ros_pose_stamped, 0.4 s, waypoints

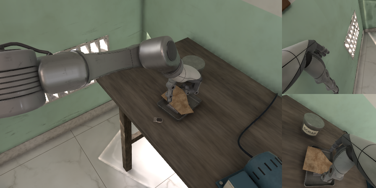R 545 -909 57, 0 0 -100, 52 -86 0, 52, tips 11 4 134, 16 98 135, 7 47 80, -11 44 71. L 570 -54 79, 0 0 -100, -100 0 0, 104, tips 9 10 133, 25 -112 135, 6 -113 135, -11 -113 131. Camera -2 -846 600, 69 9 -72, 16 -99 2
right_pose: {position: {x: 0.5454, y: -0.9091, z: 0.0571}, orientation: {x: 0.963, y: 0.269, z: -0.001, w: 0.000}}
right_gripper: {position: 0.0520}
right_thumb: {thumb_x: 0.0110, thumb_y: 0.0043, thumb_z: 0.1340}
right_index: {index_x: 0.0158, index_y: 0.0983, index_z: 0.1350}
right_middle: {middle_x: 0.0065, middle_y: 0.0467, middle_z: 0.0798}
right_ring: {ring_x: -0.0113, ring_y: 0.0437, ring_z: 0.0708}
left_pose: {position: {x: 0.5699, y: -0.0538, z: 0.0792}, orientation: {x: 0.707, y: -0.707, z: -0.002, w: 0.000}}
left_gripper: {position: 0.1037}
left_thumb: {thumb_x: 0.0088, thumb_y: 0.0099, thumb_z: 0.1331}
left_index: {index_x: 0.0249, index_y: -0.1125, index_z: 0.1348}
left_middle: {middle_x: 0.0065, middle_y: -0.1126, middle_z: 0.1353}
left_ring: {ring_x: -0.0114, ring_y: -0.1133, ring_z: 0.1313}

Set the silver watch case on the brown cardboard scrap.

right_pose: {position: {x: 0.5412, y: -0.9055, z: 0.0565}, orientation: {x: 0.966, y: 0.259, z: -0.001, w: -0.001}}
right_gripper: {position: 0.0517}
right_thumb: {thumb_x: 0.0104, thumb_y: 0.0044, thumb_z: 0.1333}
right_index: {index_x: 0.0158, index_y: 0.0969, index_z: 0.1355}
right_middle: {middle_x: 0.0066, middle_y: 0.0473, middle_z: 0.0792}
right_ring: {ring_x: -0.0113, ring_y: 0.0437, ring_z: 0.0709}
left_pose: {position: {x: 0.5699, y: -0.0540, z: 0.0792}, orientation: {x: 0.707, y: -0.707, z: -0.001, w: 0.000}}
